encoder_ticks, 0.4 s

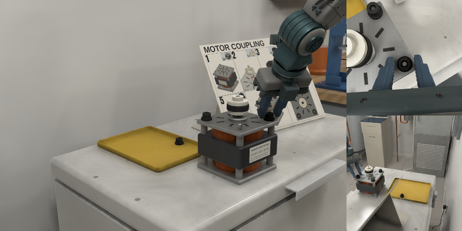R joints -60 0 -27 138 -49 38 -78, 410 104 147, 44 -27 -86, -51 -86 0, 30. Torso joints 492. Camera -85 934 423, 67 -68 -29, -72 -69 -2
1361,2047,1737,3619,1489,2481,1165,30,492

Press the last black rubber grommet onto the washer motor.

1363,2002,1743,3562,1544,2560,1076,30,492
